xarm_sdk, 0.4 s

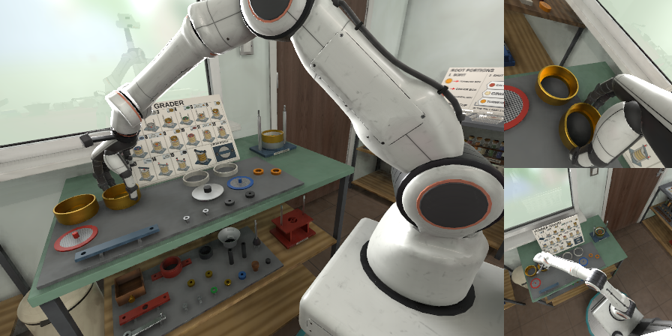R 780 250 53, 0 -1 -100, 97 25 0, 94, tips 21 9 177, 34 124 178, 9 124 178, -14 57 90, -30 56 80. Base. Camera 56 403 392, 63 -64 -43, -73 -68 -6
arm.set_servo_cartesian([780.1, 250.0, 52.7, -179.7, 0.3, 104.2])
arm.set_gripper_position(585)
arm.move_thumb(21.5, 9.3, 176.7)
arm.move_index(33.8, 124.5, 178.3)
arm.move_middle(8.9, 124.2, 177.7)
arm.move_ring(-13.8, 57.5, 89.6)
arm.move_little(-29.9, 56.5, 80.2)
base.move(0.0, 0.0, 0.0)

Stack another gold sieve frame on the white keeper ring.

arm.set_servo_cartesian([780.9, 250.3, 83.4, -179.8, 0.3, 104.2])
arm.set_gripper_position(493)
arm.move_thumb(22.4, 35.1, 175.2)
arm.move_index(33.3, 112.6, 178.3)
arm.move_middle(8.8, 109.5, 176.6)
arm.move_ring(-13.8, 58.5, 84.1)
arm.move_little(-29.7, 57.8, 75.9)
base.move(0.1, 0.2, 0.0)
